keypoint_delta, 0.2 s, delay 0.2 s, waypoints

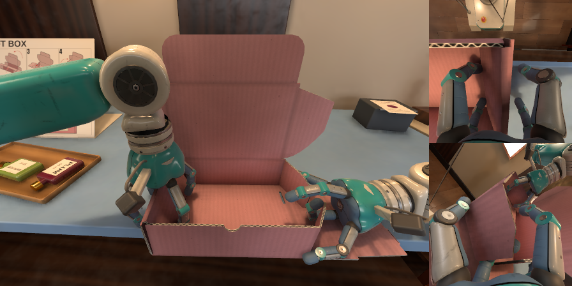R 132 261 205, -97 25 2, -3 -20 98, 126, tips 0 -68 120, 48 0 123, 0 96 109, 18 0 78. L -86 262 222, 1 100 1, -73 1 -69, 80, tips 0 46 123, 46 0 123, 0 -47 123, -47 0 123. Base. Head 2 31. Camera 1127, 0 52 85, 100 0 0

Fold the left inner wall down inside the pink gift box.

R501507502498494501501496501t500525502i500500500m501491507r493500505 L500501501503500502497500496t500500500i500500500m500501500r500500500 B500500500 E501499
